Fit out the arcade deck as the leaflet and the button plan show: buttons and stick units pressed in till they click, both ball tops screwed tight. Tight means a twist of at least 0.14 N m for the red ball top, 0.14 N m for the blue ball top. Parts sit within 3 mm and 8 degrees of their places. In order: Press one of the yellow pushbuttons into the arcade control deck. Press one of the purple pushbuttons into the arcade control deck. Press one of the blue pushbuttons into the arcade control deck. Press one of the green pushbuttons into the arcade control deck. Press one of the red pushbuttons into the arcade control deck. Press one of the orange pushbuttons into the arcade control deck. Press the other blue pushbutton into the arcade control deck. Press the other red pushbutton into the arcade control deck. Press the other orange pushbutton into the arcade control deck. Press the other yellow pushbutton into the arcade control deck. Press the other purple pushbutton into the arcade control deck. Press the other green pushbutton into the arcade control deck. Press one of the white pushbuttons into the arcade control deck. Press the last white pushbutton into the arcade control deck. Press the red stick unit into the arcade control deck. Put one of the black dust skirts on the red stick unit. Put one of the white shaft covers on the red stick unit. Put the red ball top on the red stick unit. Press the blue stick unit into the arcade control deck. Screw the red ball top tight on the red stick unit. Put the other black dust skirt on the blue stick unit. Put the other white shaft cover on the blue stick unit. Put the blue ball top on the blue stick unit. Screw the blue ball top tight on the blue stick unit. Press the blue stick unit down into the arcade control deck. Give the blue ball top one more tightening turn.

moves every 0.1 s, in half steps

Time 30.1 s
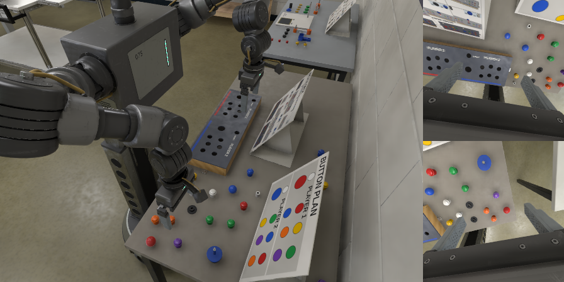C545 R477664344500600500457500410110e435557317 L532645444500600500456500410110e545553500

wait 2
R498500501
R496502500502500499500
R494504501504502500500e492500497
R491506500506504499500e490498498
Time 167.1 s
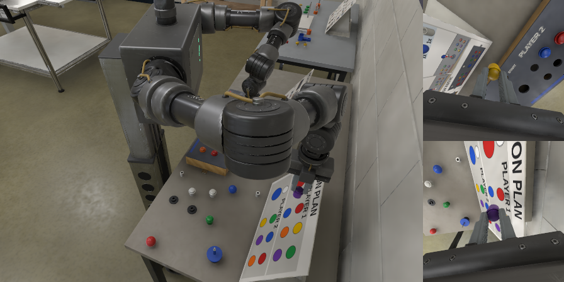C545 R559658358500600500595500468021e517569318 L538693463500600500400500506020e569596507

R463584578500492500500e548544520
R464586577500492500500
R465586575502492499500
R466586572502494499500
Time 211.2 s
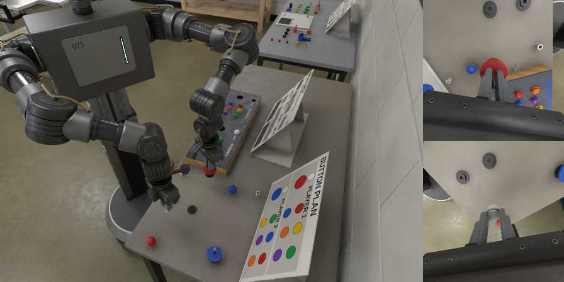C545 R456696369500600500570500429021e405599367 L492693407500600500443500582008e523595452

L499498503 B427504449
B427504450
B429503453
B431503457
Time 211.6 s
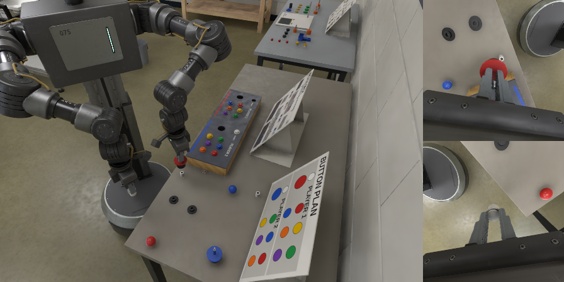C545 R423696386500600500560500420021e372599391 L464693418500600500455500589008e501595458

B436503457
B441503460
B448502466
L503502497 B453502471
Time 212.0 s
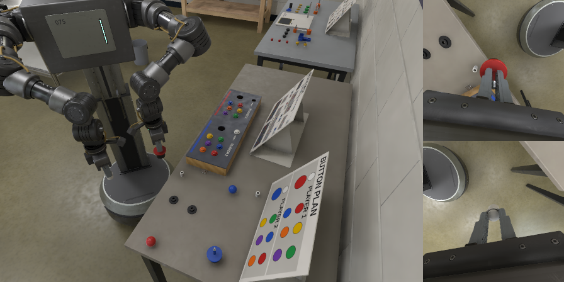C545 R398696403501600500550500413021e348599414 L443693431500600500465500594008e483595466

B460501474
B469501480
B478501486
R504502498 L504502498 B486501491
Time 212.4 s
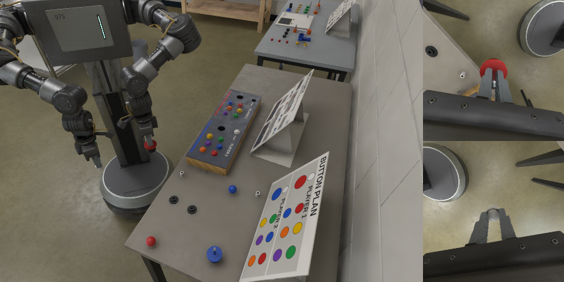C545 R387696413500600500545500411021e336599429 L434693438500600500470500595008e475595472

hold
B499500504
B501500513
B501500525
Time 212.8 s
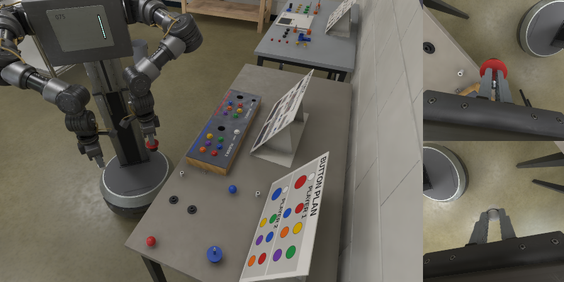C545 R391696413500600500547500412021e337599430 L437694440500600500468500595008e476595475

R502498504 B500500535
L502498504 B500500545
R503500503 L503498503 B500500555
B500500563
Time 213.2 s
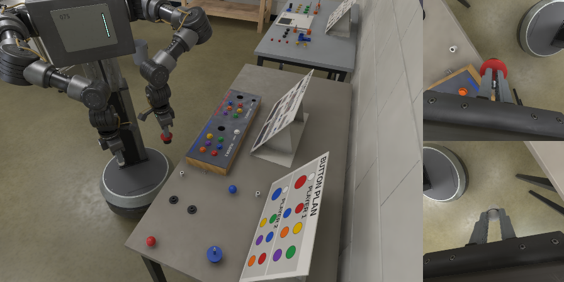C545 R410696420500600500559500419021e353599429 L451693453500600500455500589008e484595490

L503500501 B500500569
R501498502 B500500575
R501498502 L499498503 B500500581
L500498504 B500501582
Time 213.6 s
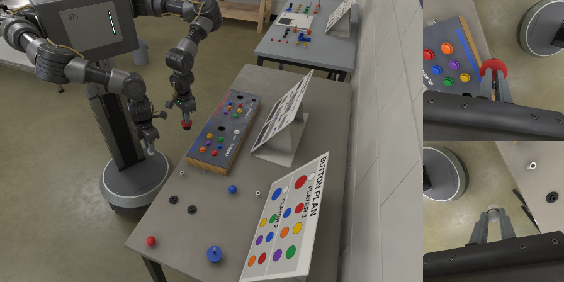C545 R438696435500600500575500434021e379599431 L471693476500600500437500577008e495595519

B500501583
B499501584
B499501582
B500501580
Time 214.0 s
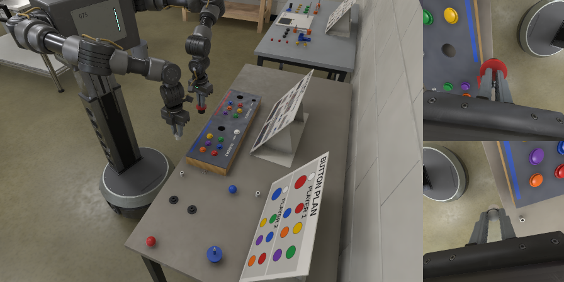C545 R463696458500600500589500454021e407599441 L486694506500600500420500560008e498595553

B500501576
B500501569
B499501564
B499501557
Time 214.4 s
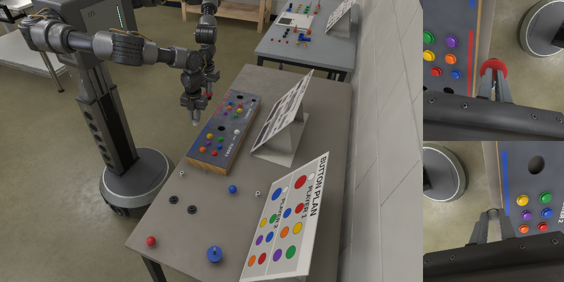C545 R480696481500600500596500472021e429599454 L492694533500600500410500543008e495595583

R497498497 L498498496 B499501547
B500501538
B500501528
B500501517
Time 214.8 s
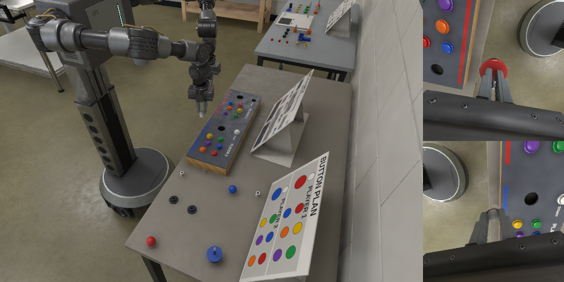C545 R486696494500600500598500482021e440599462 L493693546500600500406500534008e490595598

R498500496 L498500496 B501501508
L498498496 B507501509
B518501518
B531501529
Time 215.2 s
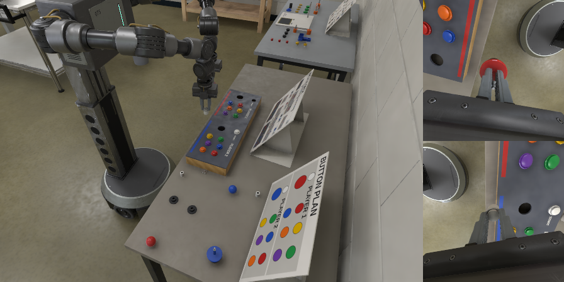C545 R492695500501600500599499488021e447599465 L497692552501600500404501528008e491595604

B543502537
R512506503 L511506504 B552502545
B558502552
B561503556
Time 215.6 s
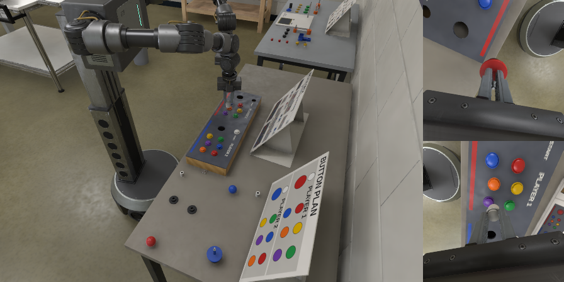C545 R521696515500600500600500503021e478599474 L518694568500600500401500514008e502595617

B560503559
L497498503 B557502556
B550502548
B541501541
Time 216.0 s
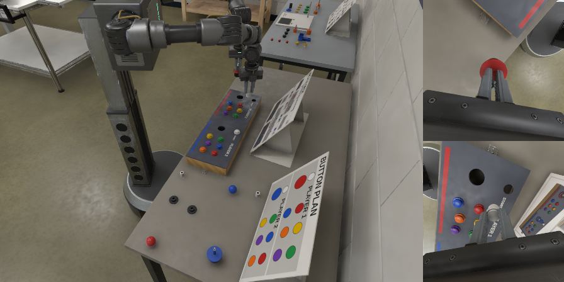C545 R547697537500600500598500520021e513599489 L535694588499600500400499497008e511595634

B529500529
R491496495 L491494495 B517500515
L492494492
hold
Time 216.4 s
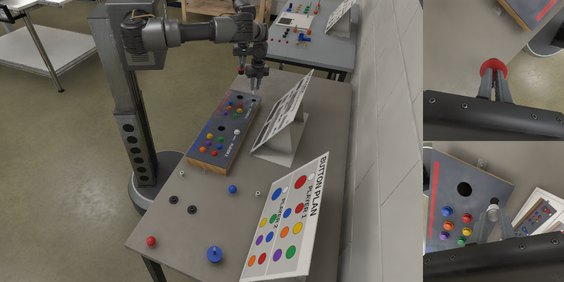C545 R553696542500600500597500523021e524599495 L539694592500600500400500494008e515595640

R496496495
hold
hold
hold
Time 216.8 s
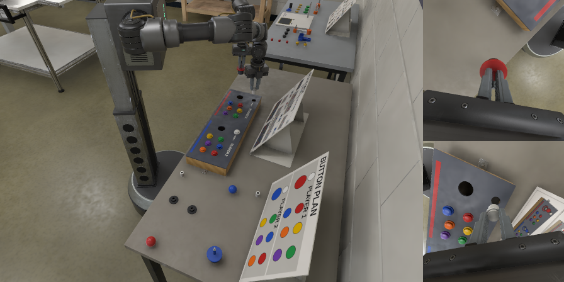C545 R553696542500600500597500523021e524599495 L539694593500600500400500493008e515595640

hold
hold
hold
hold
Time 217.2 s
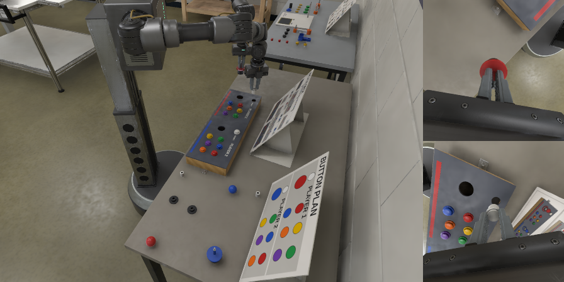C545 R553696542500600500597500523021e524599495 L538693593500600500400500493008e514595640

hold
R503508501
R502516499
R502522499
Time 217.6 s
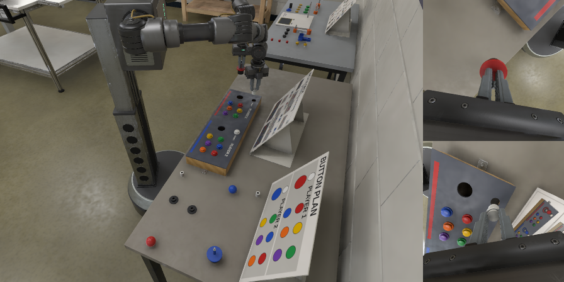C545 R553698542500600500597500523021e524600496 L539693593500600500400500493008e514595640

R502522499
R504520500
R504518500
R503516501
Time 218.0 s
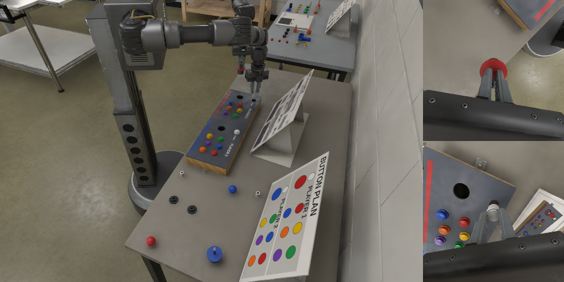C545 R554702542500600500597500523021e523603497 L539693593500600500400500493008e514595640

R502514499
R502514499
R502514499
hold
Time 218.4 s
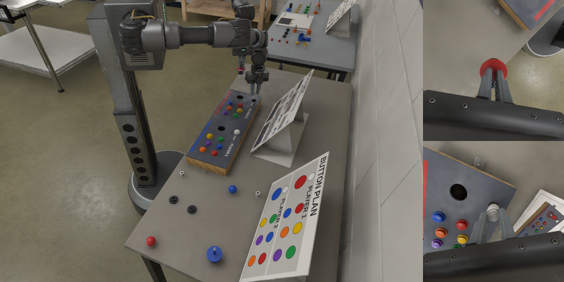C545 R554705542500600500597500523021e523605498 L539693593500600500400500493008e514595640

hold
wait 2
R498506501
R497512499
R497520499
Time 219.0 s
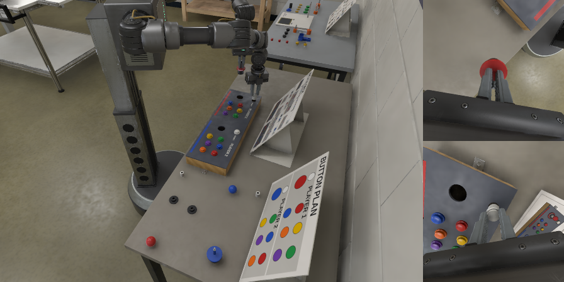C545 R554706542500600500597500523021e523607498 L539693593500600500400500493008e514595640

R500520500
R500522500
R500524500
R500526500
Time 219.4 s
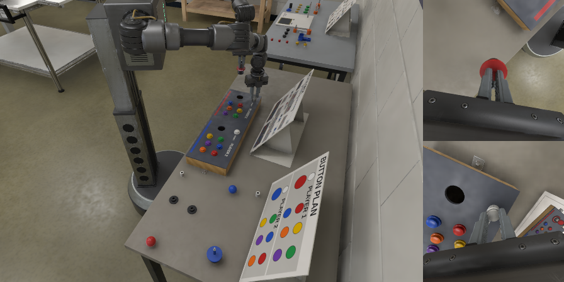C545 R554710542500600500597500523021e522610499 L539693593500600500400500493008e514595640

R500524500
R500516500
R500512500
hold
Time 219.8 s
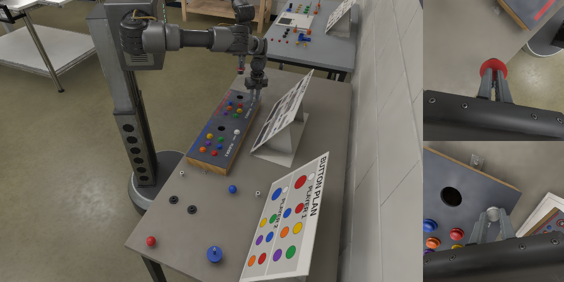C545 R554713542500600500597500523021e522612500 L539693593500600500400500493008e514595640

hold
hold
R500502500
R500496500
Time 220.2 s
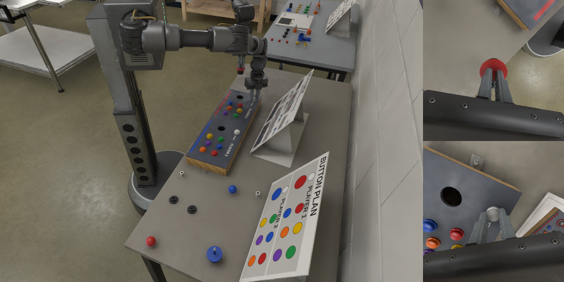C545 R554713542500600500597500523021e522612500 L538693593500600500400500493008e514595640

hold
hold
hold
R498496501499500498514
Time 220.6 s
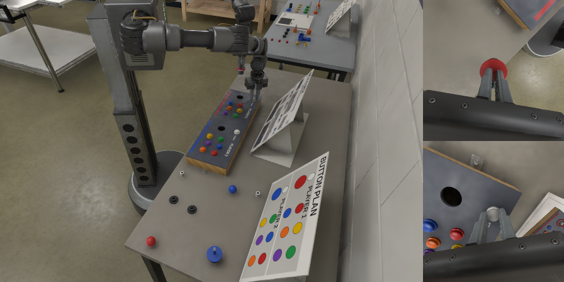C545 R554713542499600500597501523021e522612500 L539693593500600500400500493008e514595640

R498496501499500498511
hold
R500496500
L498500496
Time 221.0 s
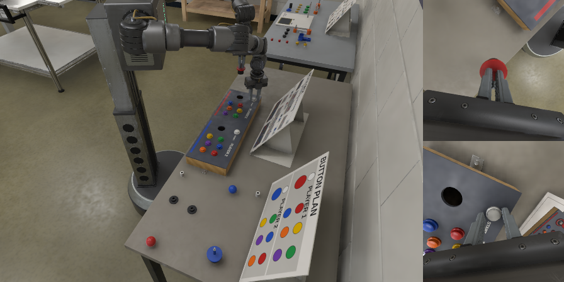C545 R554712542500600500597500523032e522612500 L539693593500600500400500493008e514595640

L498500481
R499498498500500500506 L497500460
R494484492 L497500429
R488468477 L494502404
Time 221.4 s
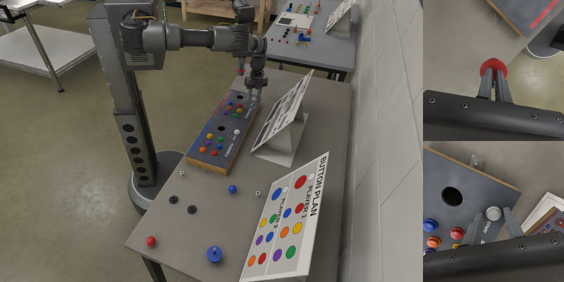C545 R554712542500600500597500523038e522611499 L538694586500600500400500493008e516596635

R472462447 L492504388
R456468417e519460395 L491506381e520514397
R444478394e512464374 L493512385e515514397
R441484386e502470372 L492516394e507516403
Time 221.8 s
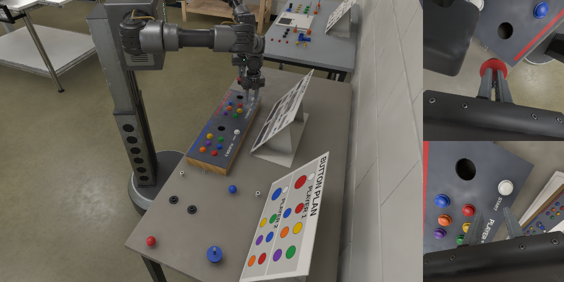C545 R547705529501600500597499523038e525604481 L537695565500600500400500493008e520598616

R438488385e494478373 L494522413e504522415
R437490388e487482379 L494526433e497526435
R437492388e480486382 L497528458e497524458
R439494387e472488383 L497526477e497520477
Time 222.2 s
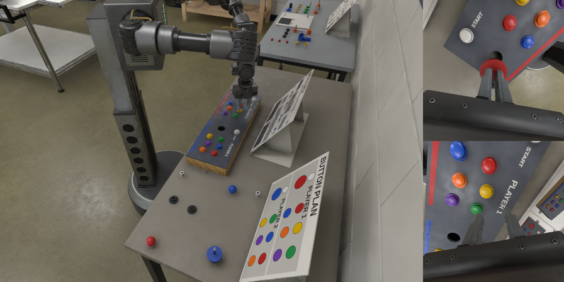C545 R535703507501600500597499523038e523600458 L536700551499600500400500493008e520603602

R438494385e466490384 L500516491
R439496387e459492389
R438496385e450492389 Le501500497
R438496385e441492388
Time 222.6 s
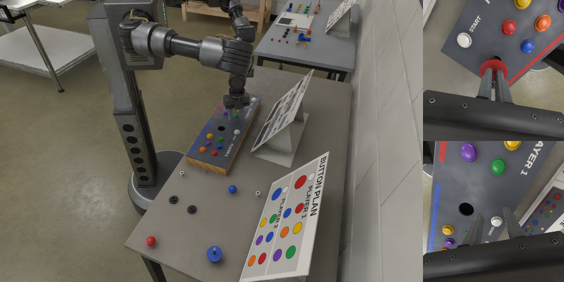C545 R524702485501600500597499523038e515598436 L536702550500600500400500493008e520604601

R436498386e431506384
R437498388e416514384
R439500387
R439498387
